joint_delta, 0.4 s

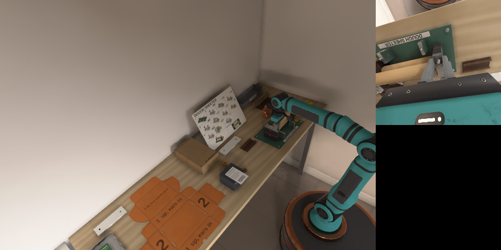R joints 34 -12 109 0 83 -14, 455 -263 120, -1 0 -100, 33 94 0, 21. Base. Camera 349 1047 1269, 39 -66 -64, -90 -41 -13

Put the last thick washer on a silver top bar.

R500500500500499500510
